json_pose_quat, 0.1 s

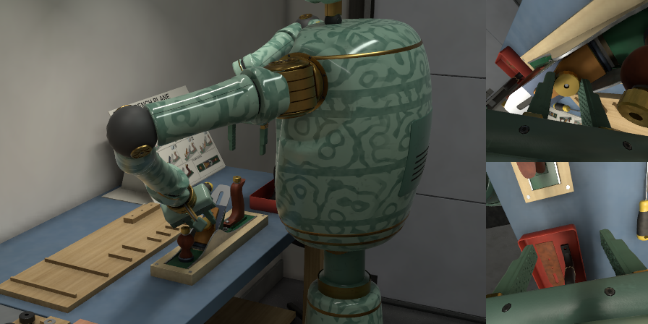R 374 -177 1073, 1 1 -100, 100 0 1, 80. L 344 115 967, -1 -72 -69, 77 44 -47, 31. Base. Camera -453 1501 1616, 43 -85 -30, -89 -45 0
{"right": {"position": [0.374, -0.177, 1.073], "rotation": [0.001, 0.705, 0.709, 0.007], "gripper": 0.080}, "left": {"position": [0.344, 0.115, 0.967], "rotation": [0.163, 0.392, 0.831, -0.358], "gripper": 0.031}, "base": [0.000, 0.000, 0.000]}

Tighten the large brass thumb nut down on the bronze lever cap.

{"left": {"position": [0.346, 0.115, 0.967], "rotation": [0.241, 0.573, 0.721, -0.306], "gripper": 0.000}}
